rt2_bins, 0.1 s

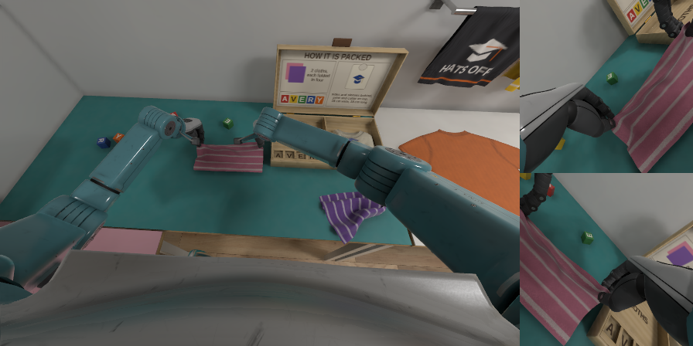R 555 29 857, -4 0 -100, 99 14 -4, 0, tips 15 44 122, 21 56 124, 4 54 124. L 549 251 856, -3 0 -100, -99 14 3, 0, tips 16 -43 123, 21 -56 125, 4 -54 124. Base. Head 3 60. Camera 111 4 1420, 50 3 -87, 6 -100 0

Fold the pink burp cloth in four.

0 134 128 122 128 129 128 255 128 128 128 128 128 128 128 128 128 133 128 123 128 129 128 255 128 128 128 128 128 128 128 128 128 128 128 128 128 128
